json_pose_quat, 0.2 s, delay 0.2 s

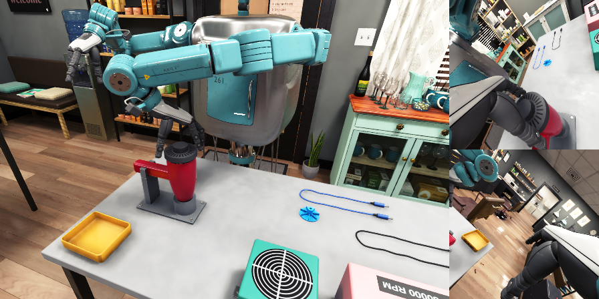R 457 -309 348, 25 7 -97, 93 25 26, 72, tips 15 -12 123, 16 105 124, 6 44 74. L 455 40 213, 0 0 -100, 85 -52 0, 96, tips 15 10 124, 24 -100 126, 6 -104 125. Base. Camera 873 420 518, -76 -44 -48, -51 86 1
{"right": {"position": [0.457, -0.309, 0.348], "rotation": [0.079, 0.603, 0.787, 0.105], "gripper": 0.072, "thumb": [0.015, -0.012, 0.123], "index": [0.016, 0.105, 0.124], "middle": [0.006, 0.044, 0.074]}, "left": {"position": [0.455, 0.040, 0.213], "rotation": [0.002, -0.872, -0.489, -0.001], "gripper": 0.096, "thumb": [0.015, 0.010, 0.124], "index": [0.024, -0.100, 0.126], "middle": [0.006, -0.104, 0.125]}, "base": [0.000, 0.000, 0.000]}

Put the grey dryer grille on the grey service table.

{"right": {"gripper": 0.071, "index": [0.016, 0.106, 0.124], "middle": [0.006, 0.043, 0.074]}, "left": {"position": [0.455, 0.040, 0.212], "rotation": [0.000, -0.867, -0.499, -0.001], "gripper": 0.088, "thumb": [0.015, 0.003, 0.125], "index": [0.024, -0.100, 0.125], "middle": [0.006, -0.099, 0.125]}}
